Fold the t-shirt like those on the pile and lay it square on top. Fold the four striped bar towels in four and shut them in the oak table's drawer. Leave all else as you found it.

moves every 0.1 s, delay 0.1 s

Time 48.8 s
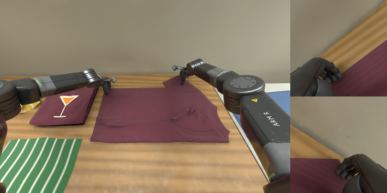C549 R569636408500600503510497599039t514519624i521574626m504574626r488574622l472576609e579564309 L443637384500600502500502400036t515479624i521428625m504428625r488427621l472425610e403557298 E500546

R500502496t500504500i500495500m500494500r500495500l500495500 L499502496t500496500i500504500m500505500r500505500l500504500
R500502496t501504500i500495500m500495500r500495500l500495500 L500502496i500504500m500505500l500504500
R500502496t500504500i500494500m500494500r500495500l500495500 L500501496t500497500i500504500m500505500r500504500l500504500
R500502495t500504500i500494500m500494500r500495500l500495500 L500501495t500497500i500504500m500505500r500504500l500505500
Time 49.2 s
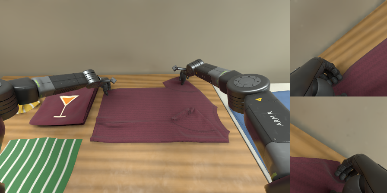C549 R569636407500600503510497599029t515524624i521568626m504567626r488568622l472569609e581562308 L443637382500600502500502400026t515475624i521433625m504434625r488433621l472430610e402557297 E500546

R500502495t500504500i500494500m500494500r500495500l500495500 L499501495i500504500m500505500r500504500l500505500
R500502495t501504500i500494500m500494500r500495500l500495500 L500501495t500498501i500504500m500505500r500504500l500506500
R500502495t501504500i500494500m500494500r500495500l500495500 L500501496t500498501i500505500m500505500r500504500l500506500
R500502495t500504500i500494500m500494500r500495500l500495500 L500501496t500498501i500505500m500505500r499504500l500506500
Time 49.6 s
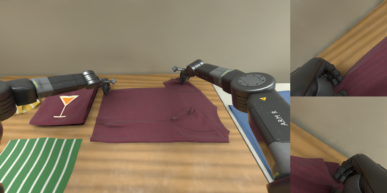C549 R569636406500600503510497599017t515528624i521561626m504560626r488562622l472563609e584561308 L443637381500600502500502400016t515470624i521438625m504440625r488438621l472436610e401557296 E500546

R500501495t500504500i500494499m500494499r500495500l500495500 L499501495t500497500i500505500m500505500r500504500l500506500
R500502495t500504500i500494499m500494499r500495500l500495500 L499502495t500496500i500505500m500505500r500505500l501506500
R500502495t500504500i500494500m500495500r500495500l500495500 Li500505500m500505500r500505500l501506500
R500501495t500504500m500495500r500495500l501495500 Lt500497501i500506500m500505500r500505500l500506500
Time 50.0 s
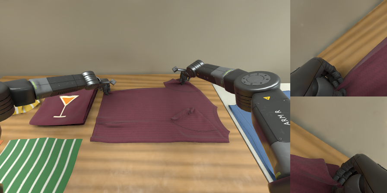C549 R569636404500600503510497599005t515533624i521554625m504553625r488556622l472557609e585560307 L443636380500600502500502400007t515466624i521443626m504445626r488443622l472443610e400557296 E500546

Rt500504500i500495499m500495500r500495500l501495500 Lt500496501i500506500m500506500r500505500l500506499
Rt500504500i500494498r500495500l500495500 Lt500495500i500506499m500506499r500505500l500505499
Rt500505500r500495500l500495500 Lt500492499i500508498m500506499r500505500
Rt501503499i499498499l500497500 Li500506498m500503498r500505500
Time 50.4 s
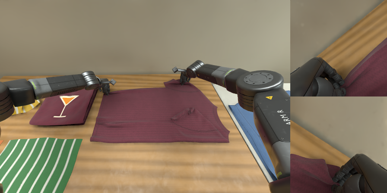C549 R569636404500600503510497599000t515535625i522551626m503550626r488550622l472551609e586559307 L443636380500600502500502400002t515465626i521447626m504449627r488449622l472450609e400557296 E500546

Rt501510497i499495498m501496498 Lt501486495i499508497m500505497
Rt502516495i498491497m501494497 Lt502479492i499512495m501507496
Rt502520493i499489496m501493497 Lt502477491i499512495m501508496
hold
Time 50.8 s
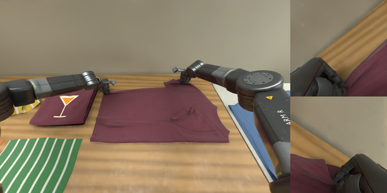C549 R569636404500600503510497599000t515536625i521551626m504549626r488547622l472549609e586559307 L443636380500600502500502400000t515465625i521450625m504450626r488453622l472451609e400557296 E500546

hold
R500502498i498489496
hold
R500500498t502520493m501493497 L500502498
